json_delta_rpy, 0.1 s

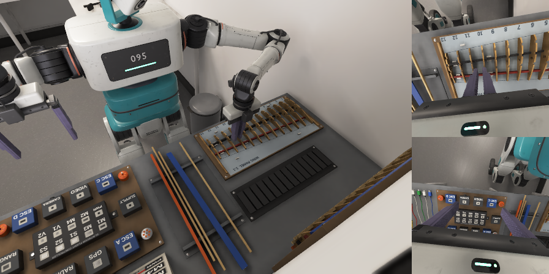R 269 -316 1052, 0 0 -100, 0 100 0, 128. L 354 263 851, 0 0 -100, -4 100 0, 13. Base. Camera 799 -117 1535, -56 30 -77, 47 88 1

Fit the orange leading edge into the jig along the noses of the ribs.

{"left": {"position": {"x": 9.5, "y": -23.6, "z": 1.7}}}
